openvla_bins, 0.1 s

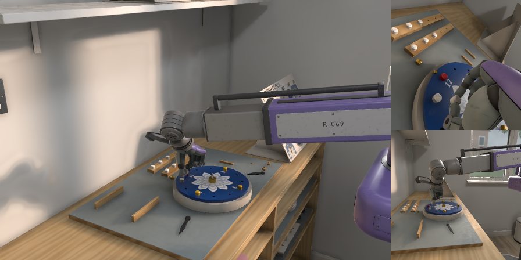R -26 139 1254, -1 94 35, 43 -31 85, 0, tips 17 34 104, 18 61 104, 7 35 81, -8 30 73, -18 32 66. Base. Camera 650, 1 -94 -34

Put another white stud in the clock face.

128 135 124 128 130 128 0 128 128 128 128 128 128 128 128 128 128 128 128 128 128 128 128 128 128
